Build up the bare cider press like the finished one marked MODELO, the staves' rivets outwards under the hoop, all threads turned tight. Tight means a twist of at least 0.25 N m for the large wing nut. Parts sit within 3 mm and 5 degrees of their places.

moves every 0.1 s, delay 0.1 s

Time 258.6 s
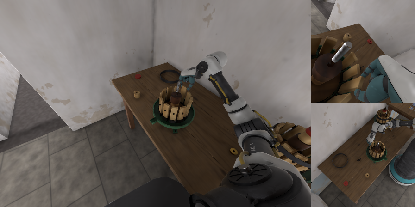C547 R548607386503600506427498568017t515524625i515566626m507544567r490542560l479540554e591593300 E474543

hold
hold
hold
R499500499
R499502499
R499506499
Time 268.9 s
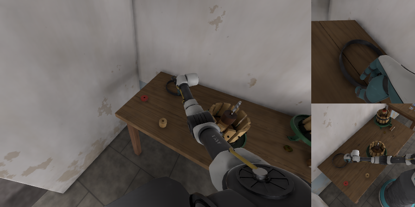C547 R550651420487599501511500599006t516531624i516560624m506543573r490540565l478539559e549601315 E474543

R500509498t499498501i499504501m500500501r500500502l500500501
R500503498m500500501r500500501
Rt500498501
hold
hold
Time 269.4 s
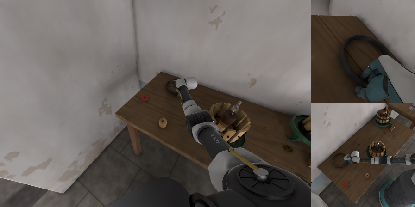C547 R550654421487599501511500599008t515531624i515563625m506544574r490540566l478539559e548600316 E474543

Rt500504500i501496500
hold
Rt500505500i501495500
Rt500505500i500496500
Rt500505500i500496500
Rt500505500i500495500
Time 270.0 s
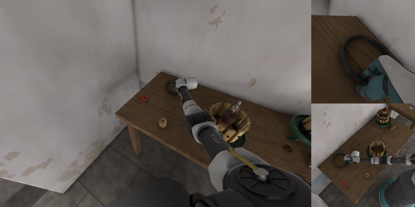C547 R550654421487599501511500599000t515535625i516557625m506544574r490540566l478539559e548600316 E474543

Rt499506500i500495500
Rt500506500i501495500
Rt500506498i501495498
Rt502515494i503485494m500500498r500500498l501500498
Rt503524488i505476487m500500497r500500497
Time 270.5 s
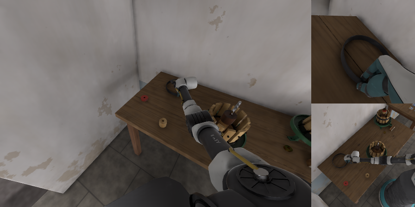C547 R550654421487599501511500599000t515540625i517553625m506544574r490540565l478539559e548600316 E474543

Rt503527487i505474486m500500497l501500497
Rt503527487i505474486m500500497r500500497
R499498499i505475487m500500497r500500497l500500498
R499494499m500500497r500500497l500500498
R499489499m500500497r500500497l500501498
R500480500
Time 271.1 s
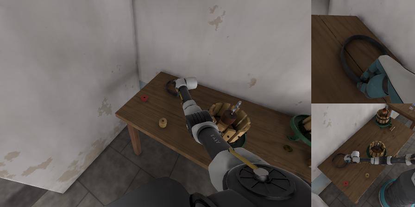C547 R550654420487599501511501599000t515541624i517552625m506544568r490540560l479540555e548600315 E474543

R500472501501500501500m500500497r500501497l500501498
R500466503
R500464505m500500497l500501498
R500464507t503526488i505474486r499501499l500501498
R500465508
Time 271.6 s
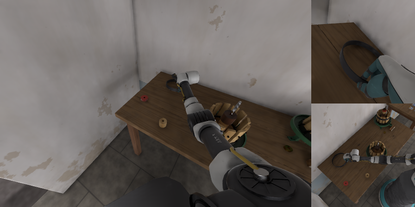C547 R550642422486599502511500599000t516542624i517553625m506544564r491541557l478541552e549597317 E474543

R500465507t503525488m500501499r499501499
R500466505
R500467502
R500468501r500502499
R500474499
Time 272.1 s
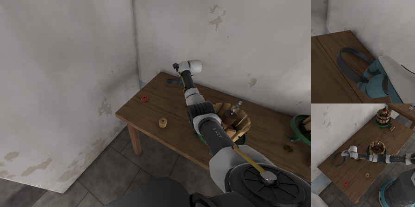C547 R550628425486599501511501599000t516542624i517554626m506545563r490542556l478542551e549590321 E474543

R500482499502499500500
R499490498
hold
hold
hold
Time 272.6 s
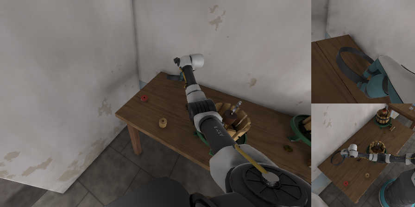C547 R551622426486599501510500599000t515542624i517554626m506545563r490543555l478542551e549589321 E474543

R500490497501499499500
R499482494501498499500
R499468491500495498500
R498458487500492498500
R498445483500489498500
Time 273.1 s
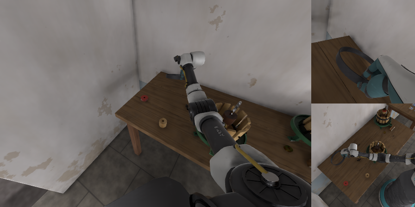C547 R550616424488599500506501600000t515542624i517554626m506545563r490543555l478542551e550588322 E474543

R498436479500486498500
R498431477501484498500
R498432476501482499500
R498440478502483500500
R499450480502485501500
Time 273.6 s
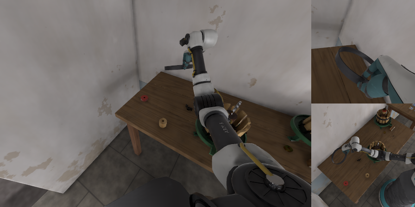C547 R550587414492600498482501598000t515542624i517554626m506545563r490543555l478542551e555580325 E474543

R499464485502489501500
R499475489501493501500
R499486494501496500500
R499492497t504524489i505472485
hold
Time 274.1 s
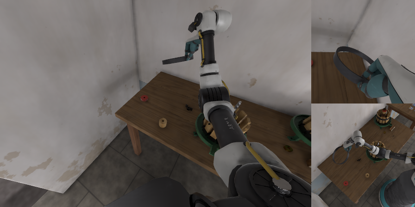C547 R549575409492600498469500595000t515542624i517554626m506545563r490543555l478542551e556576326 E474543

R499497499501500501500
R500497498
R500497498
hold
B500502497
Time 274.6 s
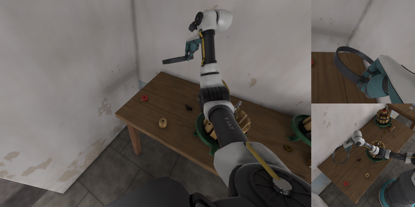C547 R550575409491600498468500595000t515542624i517553625m506545563r490543555l478542551e557576326 E474543

B500507488
B499515474
B499524460
B499531448
B500537438
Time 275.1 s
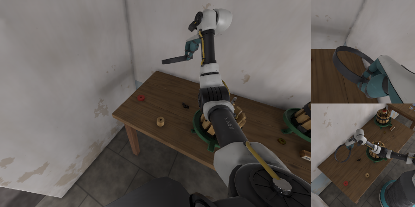C547 R549575409491600497468500595000t515542624i517553625m506545563r490543555l478542551e556576323 E474543

B500541430
B501545424
B501547420
B501548420
B501546423
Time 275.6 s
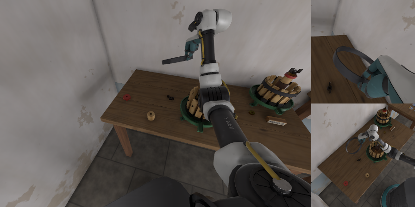C547 R549575410491600498468500595000t515542624i517553625m506545563r490543555l478542551e556576326 E474543

R499497498501500501500 B501542429
B500538435
B500532444
B500525458
Rt505524489 B500517471
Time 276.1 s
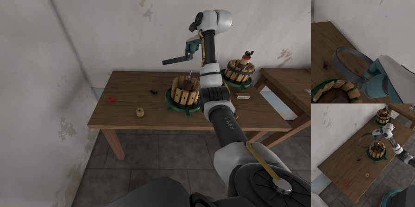C547 R550575410491600498468499595000t515542624i517553625m506545563r490543555l478542551e558576325 E474543

B499509485
R500497499
hold
hold
hold
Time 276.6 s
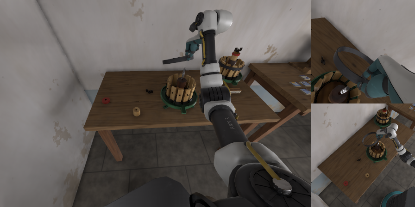C547 R550575410491600498469499595000t515542624i517553625m506545563r490543555l478542551e557576326 E474543

hold
hold
hold
hold
hold
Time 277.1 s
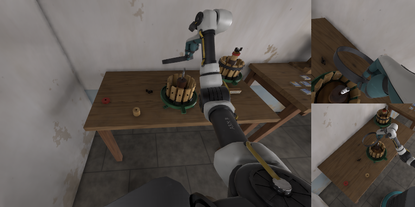C547 R549575410491600498468499595000t515542624i517553625m506545563r490543555l478542551e557576326 E474543

hold
hold
R501496496
R502495493501499501500
R505494489501497502500
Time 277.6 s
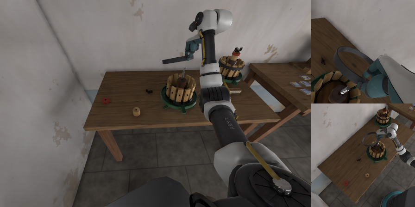C547 R550575409491600498468499595000t515542624i517553625m506545563r490543555l478542551e558576325 E474543

R507492485501496502500
R510491481500495502500
R511489477500494503500
R510489475500493503500
R509491474500492502500
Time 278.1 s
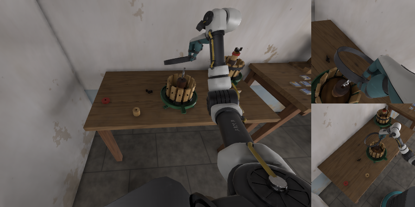C547 R554572402488599496461499592000t515542624i517553625m506545563r490543555l478542551e569577321 E474543

R507496476500493501500
R506501479500494501500
R504507485500496501500t506523490i506471485
R502513489500497500500
R501516494
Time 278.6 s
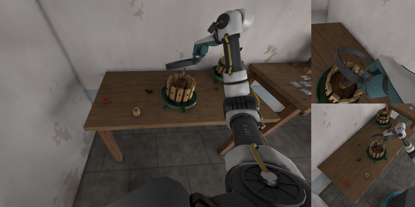C547 R557574393488599494453499588000t515542624i516553625m506545563r490543555l478542551e581579315 E474543

R500516497
R500511498
R499507498501500501500t504524489
R499502499
hold
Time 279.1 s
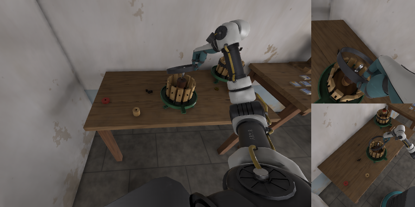C547 R557581392488599494452500588000t516541624i516553625m506545563r490543555l478542551e585582311 E474543

hold
hold
hold
hold
R500499499501498501500
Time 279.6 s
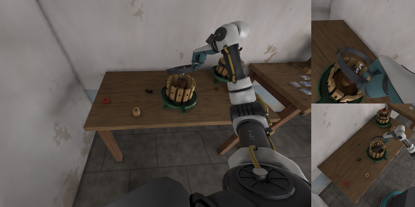C547 R557581392488599494452500588000t516541624i516553625m506545563r490543555l478542551e585582311 E474543

R499502499501497501500
R499506500501497500500
R499509500501497500500
R499510499
R500510498
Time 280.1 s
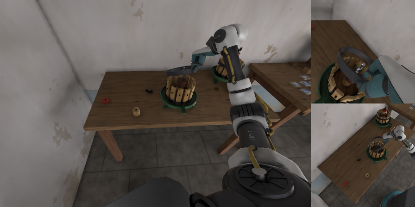C547 R557585392488599493448500586000t516541624i516553625m506545563r490543555l478542551e585583310 E474543

R500509498
R500509497
R500509497
R500509496
R501509497
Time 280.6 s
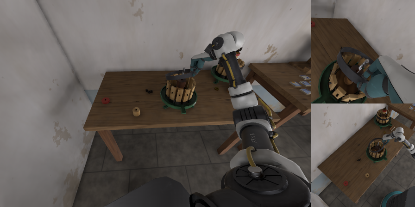C547 R557591392488599493448500585000t516541624i516553625m506545563r490543555l478542551e589584307 E474543

R500510497
R501511496
R502513493501499500500
R503514491
R503515491501498500500
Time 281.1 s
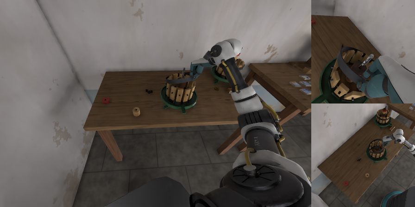C547 R558597390489599493447500585000t516541624i516553625m506545563r490543555l478542551e594584302 E474543

R503515491501498500500
R503516492501498499500
R502516493t503524489i506471484
R502516494501499499500
R501512496
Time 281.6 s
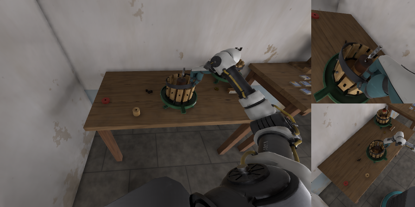C547 R559606387490599494445500584000t516541624i517552625m506545563r490543555l478542551e601582296 E474543

R500508497
R499503498500499500500
hold
hold
hold
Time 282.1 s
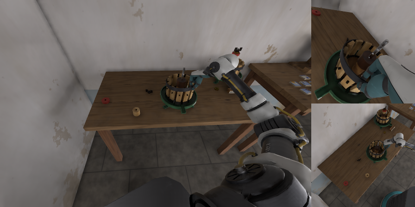C547 R560610386490599494444500583000t516541624i517552625m506545563r490543555l478542551e601582296 E474543

R500498498t501513495i503485493
Rt499500500i500499500
Rt500498500i499502500
Rt499496500i498504500
Rt500493500i499507499m500499503r500499502l500499501
Rt499494500i498508500m500499505r500496504l501497503
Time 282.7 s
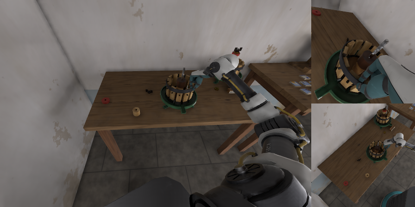C547 R560610386490599494444499583000t516538624i517554625m506545563r490543555l478542551e602582295 E474543

Ri499505500m500497505r500499505l500499504
Rm500499506r500499503l500499503
Rm500500505r500500506l500501504
Rl501499504
Rm500500502r500500504l501499504
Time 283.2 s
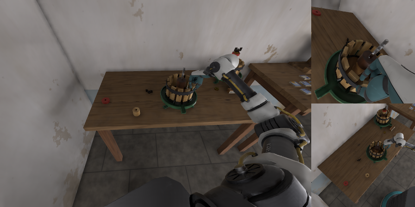C547 R560610386490599494444499583005t515532624i516561625m507543572r490540563l478540556e602582295 E474543

Rm500500502r500500502
hold
R499497499t500494500i499507500
R499492499t500482500i499518500
R497486498t500475500i499525500
R491478494499497501500i500519500
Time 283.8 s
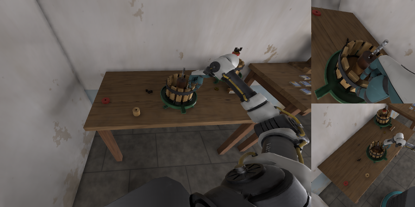C547 R560609386490599494444500583015t515526624i515568625m507543574r490540566l479539559e602582296 E474543

R482473489497494503500
R468475483495489506500
R456483480494486507500
R446495482494485508500
R440504487495487508500
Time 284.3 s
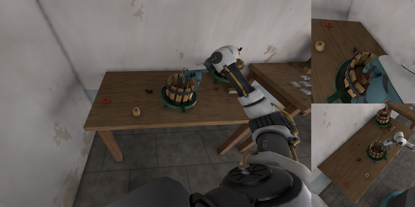C547 R547599380485598486433500574044t515506624i515587625m507543574r490540566l479539559e594586302 E474543

R438514495496491506500
R439520500497494505500
R440525503498497504500
R443527504498500503500
R443529503498501502500
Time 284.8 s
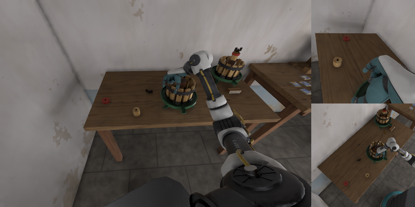C547 R518608379478595478425497566044t515506624i515587625m507543574r490540566l479539559e566603308 E474543

R444530502498502501500
R443531500498502501500
R443531499498501500500
R445530496498499500500
R450528496498499500500
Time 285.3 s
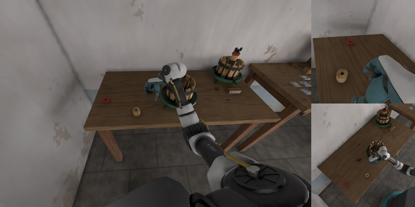C547 R492623380476594475426499567044t515506624i515587625m507543574r490540566l479539559e538611307 E474543

R461522496498499500500
R474514497499499500500
R487506498500499500500
hold
hold
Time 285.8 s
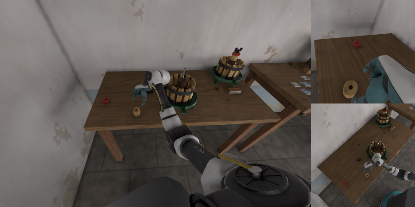C547 R478632379476593472424501566044t515506624i515587625m507543574r490540566l479539559e528612305 E474543

hold
hold
R497505495t500501500
R494514491t500508500i500492500m500500499r500500499l500500499
R492526488t500503500i500497500m499500500r500499500l501500500
R493532488t501511500i501490500m500500499r500500499l500500499
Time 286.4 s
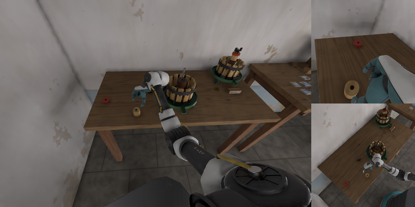C547 R476635377476593472424500565038t515510624i515583625m506543574r490540566l479539559e527614302 E474543

R495533491500500501500t500498500i500502500m500500501r500500501l500500501
R497527495
R499519498
R499512499t500498500
R500505499
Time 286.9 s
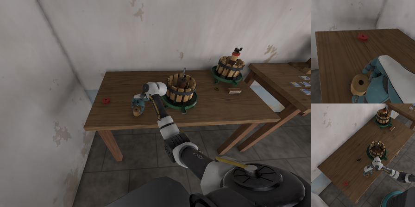C547 R475649375475593472424500565039t515509624i515584625m506543574r490540566l478539560e527617298 E474543

hold
hold
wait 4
R500498500
hold
hold
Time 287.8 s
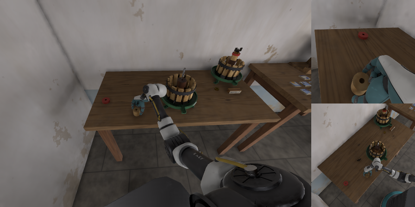C547 R475650375475593472424500566039t515509624i515584625m506543574r490540566l478539560e527617298 E474543

hold
R499498498t500505500i500495500
hold
Rt500505500i500495500
R499499498t500504500i500495500
Rt500503500i500495500
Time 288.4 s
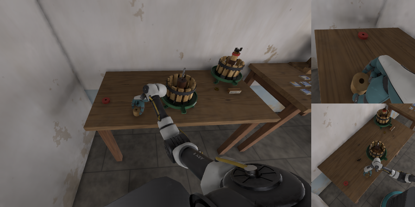C547 R475650375475593472424500566033t515514624i515579625m506543574r490540566l478539560e527617298 E474543

Rt500503500i500495500
Rt500504500i500495500
Rt500504500i500495500
Rt500504500i500499500
Ri500496499m500500499r500500499l501500499
Rt501507499i501491498m500500497r500500497l501501498
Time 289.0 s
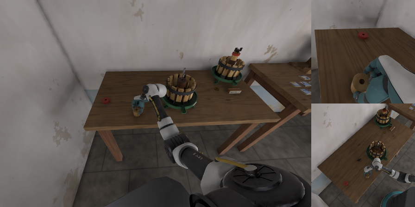C547 R475650375475593472424500565025t515518625i515573626m506543574r490540566l478539560e527617298 E474543

Rt501511498i502487497l501500497
Ri501488498m500500497r500500497l501500497
Rt500512498i501488498m500500497r500500497l501500497
Rm500500497r500500497
Rm500500497r500500497l500500498
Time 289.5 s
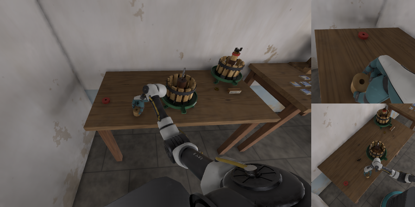C547 R475650375475593472424500566024t515519624i515572625m506543570r490540562l479539556e527617298 E474543

Rt501512498m500500497r500500497l500500498
hold
R500494499m500500497r500501497l500501498
R500490499
R504481501
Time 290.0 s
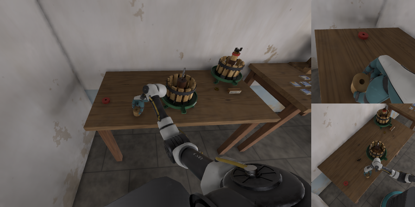C547 R475649375475593472424500565024t515519624i515572625m506543565r490540558l479540553e527617298 E474543

R510474504499500500500m500501498r499501499l500501499
R521464510498501499500
R531458515498502499500
R539453519498503499500m500501499r500502499l500501499
R544450521499504499500
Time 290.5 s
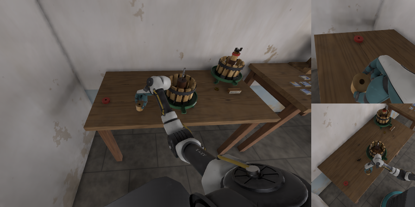C547 R484635379475592470426502567024t515519624i515572625m506544563r490541557l478541551e535612306 E474543

R544447521500504498500
R543446520500504498500
R541446518500505498500
R541447517501506498500
R541447515502506498500
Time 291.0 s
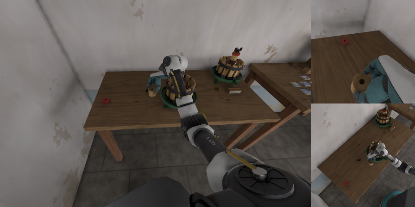C547 R504611389476593472431504572024t515519624i515572625m506545562r490543556l478542551e547599316 E474543

R542448513502507498500
R542448512501508499500
R544448512501509499500
R546449512502511500500
R546453512502512501500
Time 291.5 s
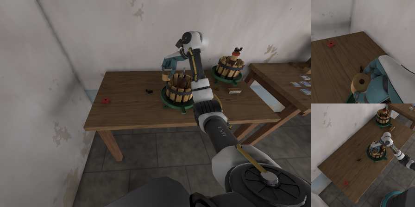C547 R524588396474594477440503580024t515519624i515572625m506545562r490543556l478542551e557584323 E474543

R546461514501515502500
R544469516501516503500
R537483515501516502500
R529494514500513502500
R517503509500509501500
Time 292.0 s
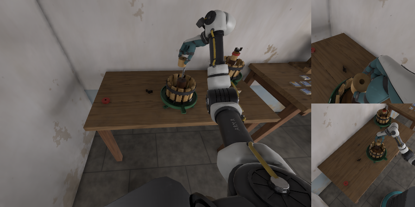C547 R544574404467593486461500592024t515519624i515572625m506545562r490543556l478542551e565575324 E474543

R507505504
R501504499
hold
hold
R499498498
